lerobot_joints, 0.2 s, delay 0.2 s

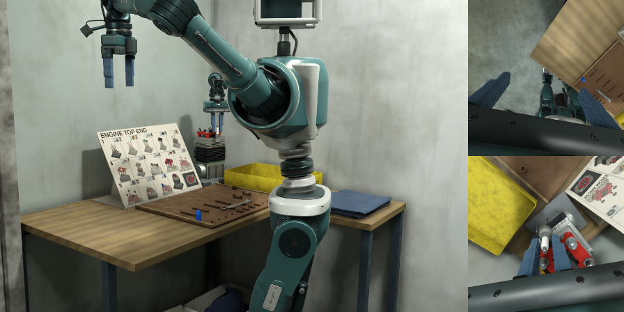R joints 53 84 -47 78 -95 96 -127, 385 -597 1064, -1 0 -100, 88 48 -1, 20. L joints 141 43 -118 94 126 -97 45, 430 231 1283, 0 0 -100, 0 -100 0, 110. Torso joints 485. Base. Camera -165 1453 1330, 22 -96 -18, -97 -23 2
{"right_j1.pos": 53.4, "right_j2.pos": 84.2, "right_j3.pos": -46.9, "right_j4.pos": 77.7, "right_j5.pos": -94.7, "right_j6.pos": 96.4, "right_j7.pos": -126.9, "right_grip.pos": 18, "left_j1.pos": 141.4, "left_j2.pos": 42.8, "left_j3.pos": -118.4, "left_j4.pos": 94.3, "left_j5.pos": 126.1, "left_j6.pos": -97.2, "left_j7.pos": 44.5, "left_grip.pos": 100, "t1.pos": 485.1, "forward.pos": 0.0, "left.pos": 0.0, "turn_left.pos": 0.0}

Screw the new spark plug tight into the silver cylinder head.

{"right_j1.pos": 52.7, "right_j2.pos": 84.3, "right_j3.pos": -46.2, "right_j4.pos": 77.9, "right_j5.pos": -95.0, "right_j6.pos": 96.3, "right_j7.pos": -96.3, "right_grip.pos": 0, "left_j1.pos": 141.3, "left_j2.pos": 42.8, "left_j3.pos": -118.4, "left_j4.pos": 94.2, "left_j5.pos": 126.1, "left_j6.pos": -97.2, "left_j7.pos": 44.5, "left_grip.pos": 100, "t1.pos": 485.1, "forward.pos": 0.0, "left.pos": -0.1, "turn_left.pos": 0.0}
